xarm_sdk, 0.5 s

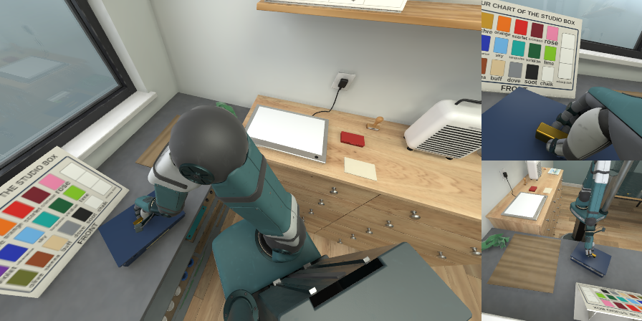R 320 429 78, -15 49 -86, 92 38 6, 13, tips 15 32 125, 22 60 126, 4 61 125. Base. Camera 8 146 710, 54 -22 -81, -37 -93 0
arm.set_servo_cartesian([320.0, 429.4, 77.7, 175.8, -30.6, 114.7])
arm.set_gripper_position(117)
arm.move_thumb(14.9, 32.1, 124.6)
arm.move_index(21.6, 59.9, 125.9)
arm.move_middle(4.4, 60.9, 125.5)
base.move(0.0, 0.0, 0.0)

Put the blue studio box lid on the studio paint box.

arm.set_servo_cartesian([316.3, 429.9, 72.8, 176.2, -30.3, 115.1])
arm.set_gripper_position(3)
arm.move_thumb(17.3, 46.2, 120.6)
arm.move_index(20.8, 50.8, 122.8)
arm.move_middle(3.9, 55.8, 123.5)
